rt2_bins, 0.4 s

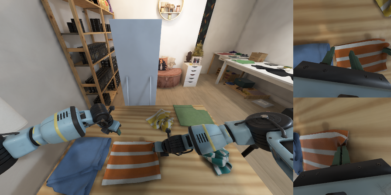R 466 -73 306, 34 42 -84, 15 -91 -39, 4. L 530 167 410, 23 -12 -97, -39 -92 2, 46. Base. Head -3 34. Camera 149 -4 920, 82 -4 -57, -5 -100 0

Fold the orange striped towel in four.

0 128 128 128 128 128 128 191 128 128 128 128 128 128 149 128 128 128 128 128
